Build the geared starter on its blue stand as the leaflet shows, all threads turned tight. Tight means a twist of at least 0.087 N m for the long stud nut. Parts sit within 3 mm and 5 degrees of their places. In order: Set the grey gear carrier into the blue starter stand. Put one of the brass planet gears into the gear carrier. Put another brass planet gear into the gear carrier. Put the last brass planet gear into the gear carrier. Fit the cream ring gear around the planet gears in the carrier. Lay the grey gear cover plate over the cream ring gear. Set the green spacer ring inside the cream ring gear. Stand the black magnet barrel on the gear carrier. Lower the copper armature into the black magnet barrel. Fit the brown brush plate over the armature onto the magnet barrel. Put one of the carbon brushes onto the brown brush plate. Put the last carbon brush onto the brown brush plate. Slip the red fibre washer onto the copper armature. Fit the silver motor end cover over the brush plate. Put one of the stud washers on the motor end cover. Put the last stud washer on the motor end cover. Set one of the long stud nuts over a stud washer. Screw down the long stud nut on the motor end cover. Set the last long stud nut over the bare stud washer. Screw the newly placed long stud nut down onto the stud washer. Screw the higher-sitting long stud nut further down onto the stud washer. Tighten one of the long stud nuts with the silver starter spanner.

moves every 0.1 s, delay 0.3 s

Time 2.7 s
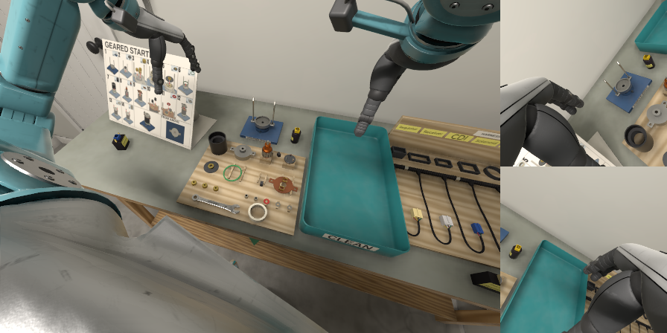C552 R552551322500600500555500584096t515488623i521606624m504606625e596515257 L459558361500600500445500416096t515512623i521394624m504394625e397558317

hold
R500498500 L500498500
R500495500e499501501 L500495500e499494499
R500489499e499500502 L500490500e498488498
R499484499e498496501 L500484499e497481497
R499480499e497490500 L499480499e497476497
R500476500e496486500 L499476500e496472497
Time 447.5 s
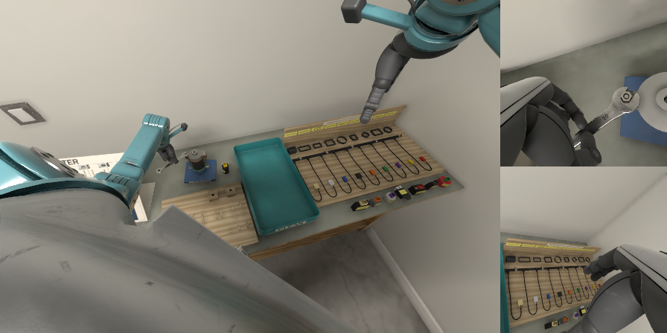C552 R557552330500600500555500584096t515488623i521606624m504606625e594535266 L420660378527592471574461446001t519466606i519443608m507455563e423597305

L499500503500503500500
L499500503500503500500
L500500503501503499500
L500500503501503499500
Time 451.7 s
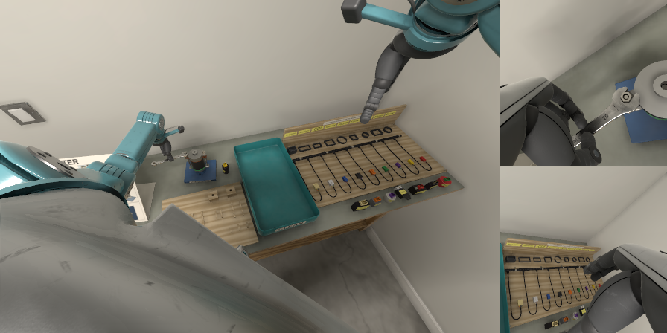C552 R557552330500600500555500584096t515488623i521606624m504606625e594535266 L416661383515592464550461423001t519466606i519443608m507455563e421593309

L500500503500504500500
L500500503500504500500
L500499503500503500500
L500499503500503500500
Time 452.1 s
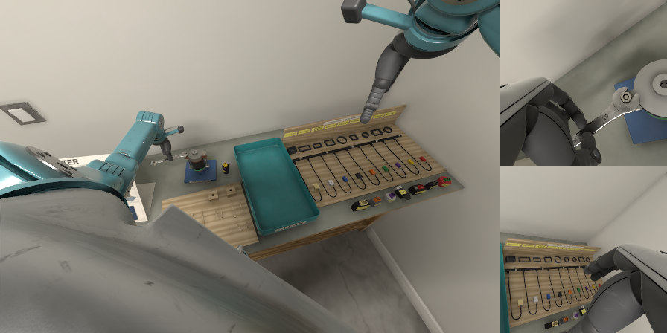C552 R557552330500600500555500584096t515488623i521606624m504606625e594535266 L416661383514592463547461421001t519466606i519443608m507455563e421593310

L500500503500503500500
L500500503500503500500
L500500503500503500500
L500500503501503500500
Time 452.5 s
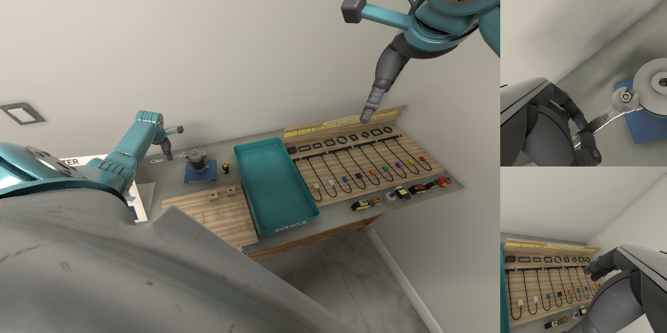C552 R557552330500600500555500584096t515488623i521606624m504606625e594535266 L415660384512592462543461419001t519466606i519443608m507455563e420592311

L500500503500503500500
L500500503500503500500
L500499503500503500500
L500500503500503500500
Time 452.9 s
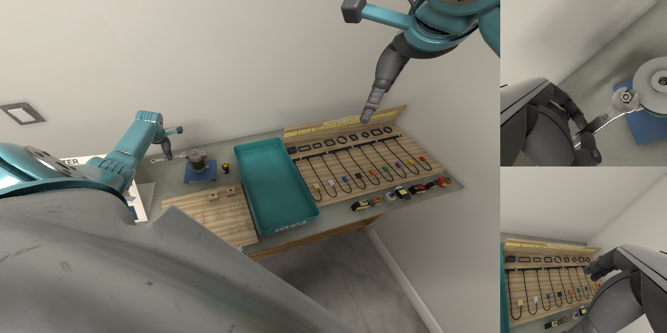C552 R557552330500600500555500584096t515488623i521606624m504606625e594535266 L415661385510592462540461417001t519466606i519443608m507455563e420592311

L500500503500503500500
L500500503500504500500
L500499503500503500500
L500499503500503500500
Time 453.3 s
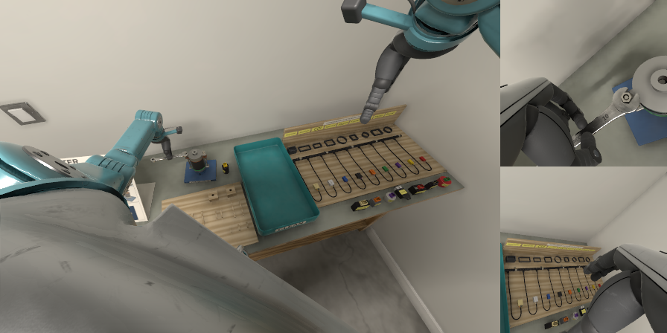C552 R557552330500600500555500584096t515488623i521606624m504606625e594535266 L415661385509592462537461416001t519466606i519443608m507455563e420591312

L500500503500503500500
L500500503500503500500
L500499503500503500500
L500499503500503500500
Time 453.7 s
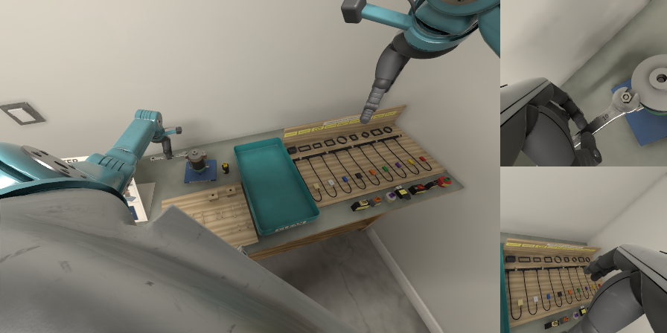C552 R557552330500600500555500584096t515488623i521606624m504606625e594535266 L415660386507592461533461414001t519466606i519443608m507455563e420591313

L500500503500503500500
L500500503500503500500
L500500503500503500500
L500499503500504500500
